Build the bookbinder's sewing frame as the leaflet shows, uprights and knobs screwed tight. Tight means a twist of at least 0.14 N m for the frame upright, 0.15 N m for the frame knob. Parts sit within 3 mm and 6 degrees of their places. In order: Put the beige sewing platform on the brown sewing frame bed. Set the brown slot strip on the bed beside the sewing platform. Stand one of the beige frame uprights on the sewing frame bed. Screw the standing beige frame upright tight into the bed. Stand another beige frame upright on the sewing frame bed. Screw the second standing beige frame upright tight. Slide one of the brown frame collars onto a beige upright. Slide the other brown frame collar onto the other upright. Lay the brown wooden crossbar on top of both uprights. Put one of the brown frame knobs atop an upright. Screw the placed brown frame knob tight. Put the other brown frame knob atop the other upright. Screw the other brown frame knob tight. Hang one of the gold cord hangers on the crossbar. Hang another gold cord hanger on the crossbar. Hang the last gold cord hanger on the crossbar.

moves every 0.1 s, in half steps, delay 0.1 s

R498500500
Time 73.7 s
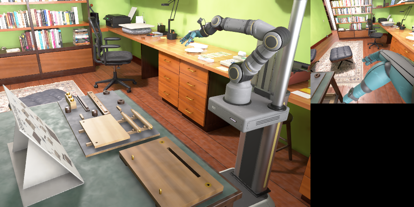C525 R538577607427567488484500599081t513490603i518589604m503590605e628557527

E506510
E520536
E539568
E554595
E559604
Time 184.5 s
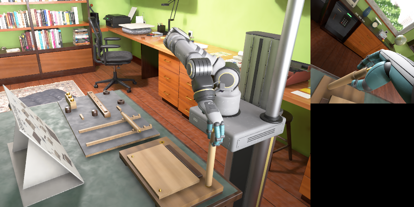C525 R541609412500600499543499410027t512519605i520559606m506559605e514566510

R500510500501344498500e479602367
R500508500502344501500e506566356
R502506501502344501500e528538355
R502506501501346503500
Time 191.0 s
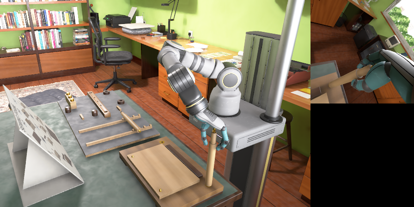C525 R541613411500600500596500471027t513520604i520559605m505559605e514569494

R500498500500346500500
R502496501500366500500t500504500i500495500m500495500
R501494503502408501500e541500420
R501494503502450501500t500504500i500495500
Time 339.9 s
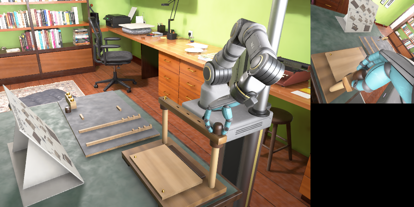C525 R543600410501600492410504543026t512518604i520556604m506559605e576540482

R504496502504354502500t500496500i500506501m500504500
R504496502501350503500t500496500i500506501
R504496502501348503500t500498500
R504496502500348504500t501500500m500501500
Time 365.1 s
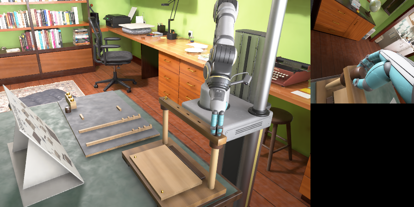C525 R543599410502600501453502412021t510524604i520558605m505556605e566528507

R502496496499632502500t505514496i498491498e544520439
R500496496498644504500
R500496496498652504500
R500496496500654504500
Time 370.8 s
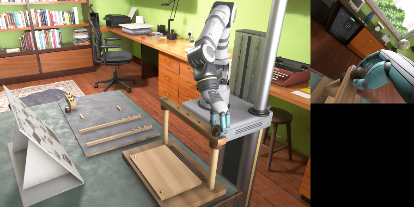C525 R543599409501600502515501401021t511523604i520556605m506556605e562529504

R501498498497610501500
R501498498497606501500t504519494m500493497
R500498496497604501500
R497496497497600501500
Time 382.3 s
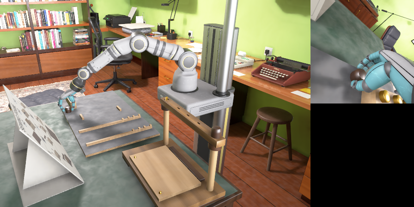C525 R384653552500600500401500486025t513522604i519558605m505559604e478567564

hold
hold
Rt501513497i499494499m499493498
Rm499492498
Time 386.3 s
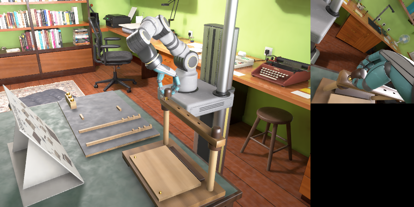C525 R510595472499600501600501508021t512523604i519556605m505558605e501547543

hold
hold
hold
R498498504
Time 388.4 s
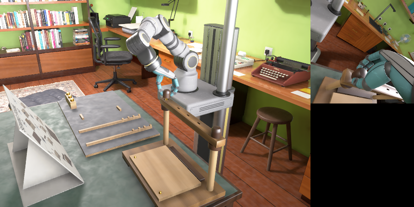C525 R509597472499600500600501508021t514523604i520555604m506557605e501547543

hold
Rt499513496i499495499m499492497
hold
R499500502
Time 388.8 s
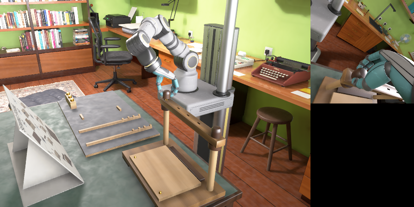C525 R509597473499600500600501508021t514523604i520555604m505557605e501547543

R499502502
R500504500502508501500
R500504500500544500500
R503502499500586500500
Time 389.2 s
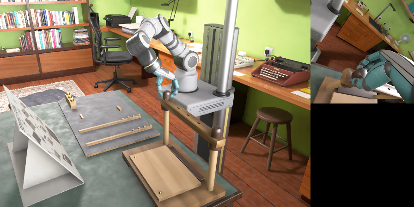C525 R509598472498600501600502506021t513523604i520555604m505557605e501547543

R502500501500622500500
R502500501500638500500
R501500498500646500500
R501500498500646500500
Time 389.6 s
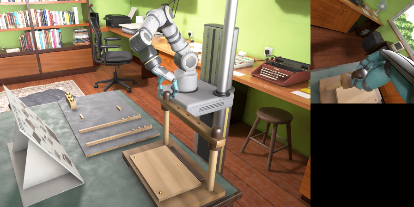C525 R510598472499600502581502441021t513522604i520554604m505557604e510535557

R499500497500648500500
R498500499498646499500
R498500499498638499500
R498498499497630501500
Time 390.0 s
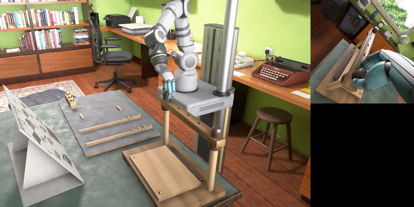C525 R510598472501600503516503401021t513522604i520554604m505557604e531527565

R499498497498620499500
R499500497500614500500
R499500497500610500500
R499500497500610500500
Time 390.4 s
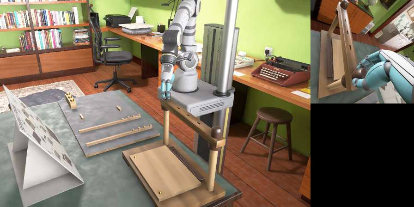C525 R510599472503600502455504411021t512523604i520555604m505558604e539526567

R497498497499612502500
R495496498498616504500
R493496497498626504500
R493496497498636504500
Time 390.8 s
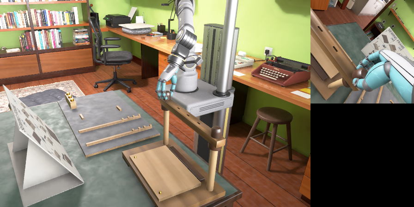C525 R510599471505600501416505445021t512524604i520555605m505559604e532527564

R493498497500644504500
R492498499501648503500e447568372
R493498501503648503500
R495500502504636502500t502508498i499497499m500494498
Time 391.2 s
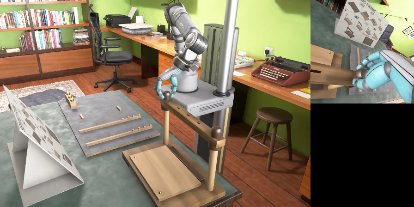C525 R509598471504600497404504527021t512523604i520555604m505558605e519537544

R497500503504594502500t501502500i500499500m500499500
R497500503504538502500t500499500i500501500m500501500
R499498502504468502500t500499500i500502500m500501500
R501498503502412501500t500498500i500503500m500502500
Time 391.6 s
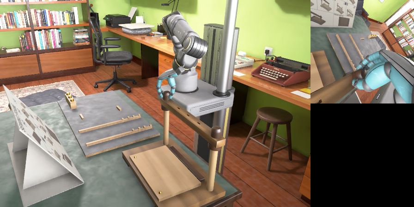C525 R508598471502600497418503557024t512521604i520556605m505560605e518542536

R503498503502374501500t500498500i500503500m500502500e511440594
R503498503499358502500t500496500i500504500m500504500
R503498503501352503500m500503500
R503498503500354504500m500501500
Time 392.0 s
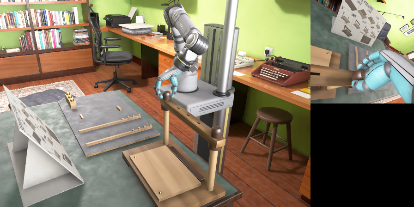C525 R509598471503600499400503492031t512518604i520560605m505563605e521532552

R502498505501364503500t501498500i500502500
R501500507499374502500t501498500
R498500504499382502500i500502500
R496498500497388503500
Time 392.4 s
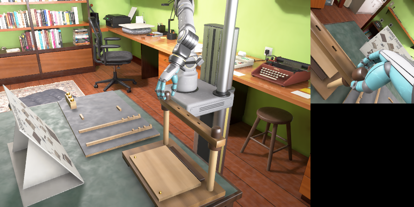C525 R510599472503600502424504435034t512516604i520562605m505563605e531527564

R492494499495390502500
R490492498493390501500
R490492498496386500500
R492494499496378500500
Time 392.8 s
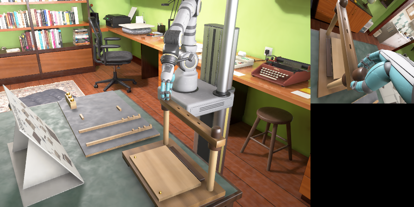C525 R510598472501600502480502402035t513516604i520563605m505563605e538526567

R494496499496368498500
R496498500496360498500
R496498500496354498500e379536447
R497498501496350498500
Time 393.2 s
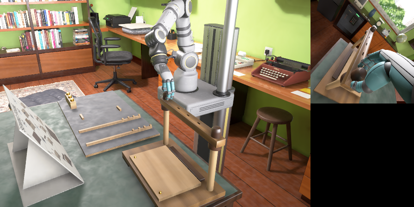C525 R509598472500600501548501413035t513516604i520563605m505563605e523529562

R497498501498350499500
R496500500498350499500
R496500500500352500500
R494502499501372498500t500504500i500496500m500496500
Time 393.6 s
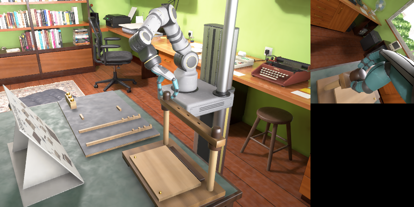C525 R509598472500600499597500474035t513516604i520563605m505563605e506539550

R496502500503412499500
R497502501503452499500t500504500m500496500
R499500502500478500500t500504500i500497500m500496500
R498498504500510500500i500502500m500496500
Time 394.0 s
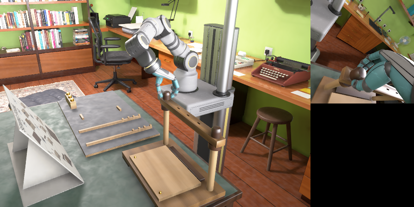C525 R509598471501600500599499512026t513520604i520559605m505559605e503547541

R499498502500556500500t500499500i500501500m500501500
R497498503500602500500t500504499i500498500m500498499
R498498504500632500500t501510497i499495499m500496498
R498498504500646500500t501515496i499492499m500493498
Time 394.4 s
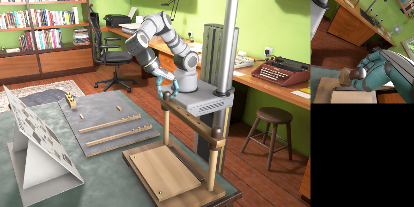C525 R509598471500600500597500474024t512522604i520559605m505557604e505540549

R498500504500650500500
R498498504498652499500t503514497
R498498504498652499500m500495499
R498498504498648499500
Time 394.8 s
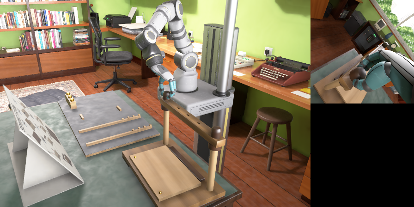C525 R509598471500600500558500419022t511522604i520557605m505556604e517531559

R500498504498640499500m500494498
R501498503498630499500
R502498501498620499500
R503500499498614499500
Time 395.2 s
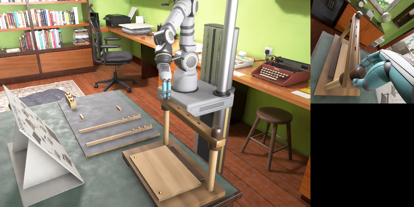C525 R509598472501600501480501402021t512523604i520558605m506556605e538526567

R504500500498610499500
R504502500499612502500
R503500499499616502500e425508467
R502496496498624504500
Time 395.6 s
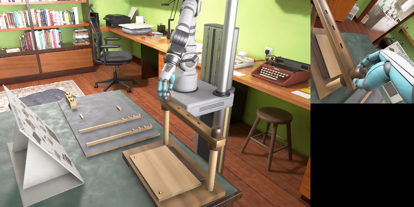C525 R509598472502600502429503429021t511524604i520559605m505557605e537527566

R498494495496636505500t504511497i499492498m499491497
R498496495496644505500
R498498495498650505500
R498498495500652504500t504513496m500493498
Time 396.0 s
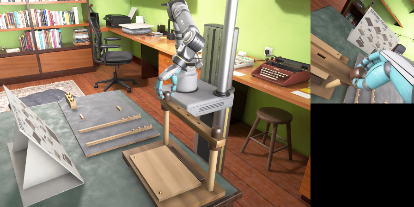C525 R509598472503600499400503494021t512523604i520558605m504556605e521532552

R497498497503650503500
R499498497503624503500
R498498499503580503500
hold
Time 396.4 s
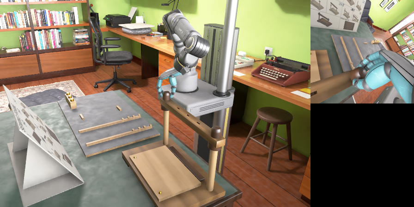C525 R509598472501600499417501555021t512523604i520558605m505556605e518540538

hold
R498498499
hold
hold
Rt502506499i499497500m500497499
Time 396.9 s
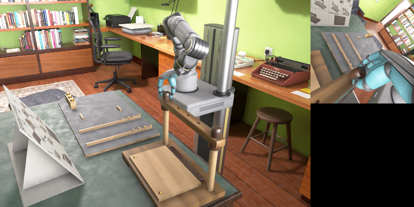C525 R509598472500600500423500564021t512523604i520558605m505556605e518543534

R498498499500498500500t500499500i499500500m500501500
R498498499500470500500i500501500e512478523
R497498501498428499500t500498500i500501500m500501500
R497498501498388499500t500498500i501502500m500502500
R498498504500364500500t500497500i500503500m500503500
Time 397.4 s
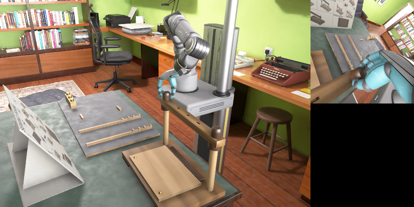C525 R509598471500600500416500554025t512522604i520560605m504559606e520541536

R498498504499356502500t500495500i500505499m501505499
R500498504501354503500t501495500i500503500
R499498506499356502500i500501500m501502500
R500500504500362500500
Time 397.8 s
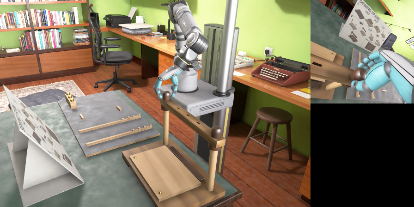C525 R509598471501600500403501475035t512517604i520564605m505564605e528528559

R497500503500372500500i500499500
R496498500497382501500
R492494499495390502500
R490492498495392502500
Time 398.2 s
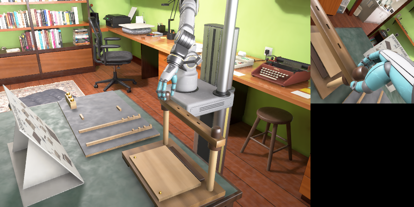C525 R510599472502600502435503424036t513516604i520564605m506564605e538526566

R490492498495392502500
R493496497496390500500
R495498498496382498500
R497498497498370499500
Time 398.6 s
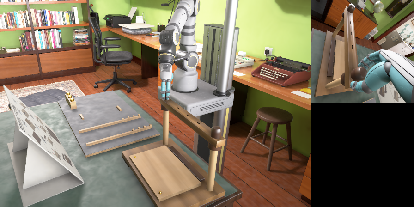C525 R509598472500600501487501401036t513515604i520564605m506564605e537526567

R497498497498360499500
R497498497498354499500
R498498499499350497500
R497500501499350497500
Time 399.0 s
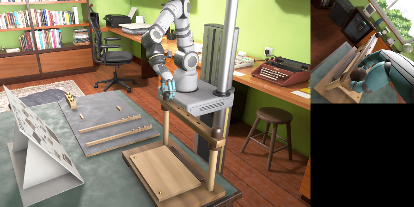C525 R509598472499600501554501416036t513515604i520564605m506564605e523529560

R497500501499350497500
R496500500498354499500i500499500m500499500
R496500500500382500500t500504500i500495500m500495500
R497502503502424501500m500495500
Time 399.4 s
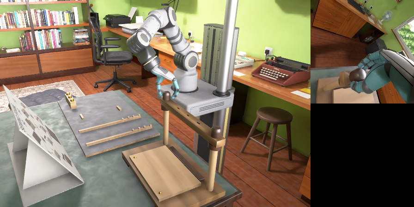C525 R509598471500600499599500489035t513516604i520563605m506563605e506543544

R498500504502462501500i500496500m500495500
R498500504t500503500i500496500m500496500
R499498502500524500500t500503500m500497500
R499500502500572500500
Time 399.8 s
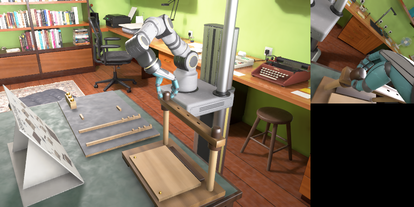C525 R509598471500600500599500513026t513519604i520558605m506557606e505546540

R501498503500614500500m500498499
R500498504500638500500t501509498i499496499m500495498
R500498504501648498500t502515496i499493498m499493497
R500500504499650497500t503516496
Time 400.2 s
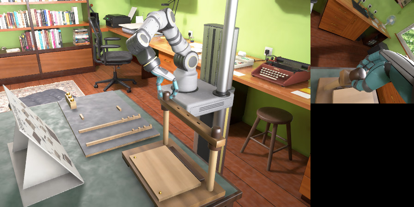C525 R509598471500600500591500460024t511520604i520556605m506555605e512535553

R501498503498652499500t504517496i499493498m500493498
R503498503498652499500
R503498503498642499500
R503498503498630499500
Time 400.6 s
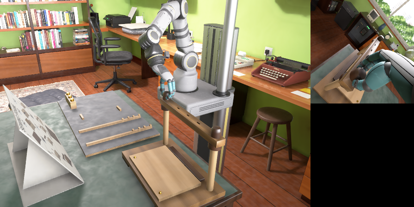C525 R509598471500600501535501406022t511521604i520556605m506555605e530527564

R504498502498616499500
R504498500498610499500
R507498499498604499500t505514496
R507500499498604499500
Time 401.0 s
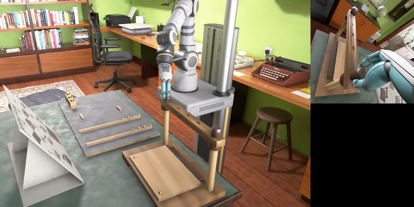C525 R509598472501600501472502404022t511521604i520556605m506556605e538526568

R508500497499610502500
R504498495499620502500
R503498493498632504500
R501496492496642505500
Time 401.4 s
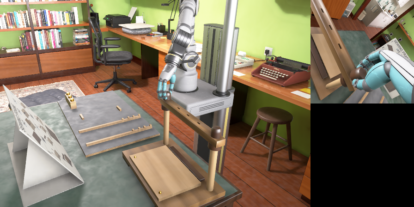C525 R509599472502600502424503435022t511522604i520557605m506556605e533527563

R500496491496648505500
R499498493498650504500
R499498493501650503500t505515496i499492498m499491497
R497500497501650503500t504513497i499494499m499491497
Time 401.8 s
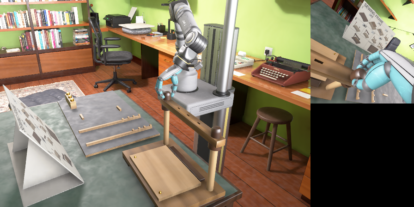C525 R509598471502600499400502497022t513522604i520555605m506557606e524532551

R499500497503618503500t502506499i500498500m500496499
Rt500499500i500501500m501500500
R501500498502502501500t500498500i500502500m501501500
R502500501500436500500t499497500i500502500
